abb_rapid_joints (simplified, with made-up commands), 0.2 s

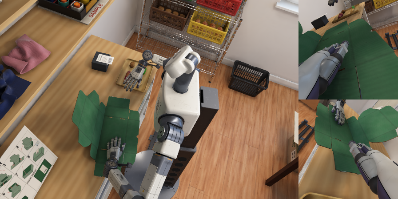R joints -40 32 38 120 94 -84 -76, 257 -353 924, 9 20 -98, 41 89 22, 28, tips 53 105 74, 27 144 97, 4 153 102, -18 145 97, -40 123 85. L joints 23 60 -71 108 110 -34 -70, 290 130 820, -18 -31 -93, -17 94 -28, 29, tips 56 -104 74, 27 -144 97, 4 -152 102, -19 -144 99, -41 -121 87. Torso joints 795. Base. Camera 275 860 2366, -7 -61 -79, -98 -9 15
T_ROB_R: MoveAbsJ [-39.9,31.9,38.3,120.5,93.9,-83.7,-75.8], v10, fine, tool0;
T_ROB_R: g_MoveTo 28.5;
T_ROB_R: Set_thumb [53.3,104.7,74.2];
T_ROB_R: Set_index [26.9,143.6,96.9];
T_ROB_R: Set_middle [4.0,152.9,102.4];
T_ROB_R: Set_ring [-17.5,145.0,97.5];
T_ROB_R: Set_little [-39.8,122.8,84.9];
T_ROB_L: MoveAbsJ [22.6,59.6,-70.8,108.2,110.1,-34.3,-70.1], v10, fine, tool0;
T_ROB_L: g_MoveTo 29.2;
T_ROB_L: Set_thumb [55.7,-103.8,74.0];
T_ROB_L: Set_index [27.0,-143.9,96.6];
T_ROB_L: Set_middle [3.5,-152.3,102.3];
T_ROB_L: Set_ring [-19.3,-143.5,99.0];
T_ROB_L: Set_little [-41.3,-120.6,87.4];
Set_torso [795.4];
Set_base [0.0,0.0,0.0];

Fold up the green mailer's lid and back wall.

T_ROB_R: MoveAbsJ [-49.2,21.6,40.4,125.0,91.8,-82.2,-83.0], v300, fine, tool0;
T_ROB_R: g_MoveTo 29.0;
T_ROB_R: Set_thumb [54.9,104.0,74.2];
T_ROB_R: Set_index [27.0,143.1,97.3];
T_ROB_R: Set_middle [4.4,152.8,102.3];
T_ROB_R: Set_ring [-17.2,145.3,97.2];
T_ROB_R: Set_little [-40.3,122.7,84.8];
T_ROB_L: MoveAbsJ [28.0,61.7,-73.8,112.2,103.4,-37.4,-56.1], v150, fine, tool0;
T_ROB_L: g_MoveTo 29.7;
T_ROB_L: Set_thumb [55.3,-103.6,74.3];
T_ROB_L: Set_index [27.1,-143.8,96.7];
T_ROB_L: Set_middle [4.1,-153.3,102.3];
T_ROB_L: Set_ring [-24.5,-123.3,115.0];
T_ROB_L: Set_little [-42.0,-107.6,98.3];
Set_torso [794.4];
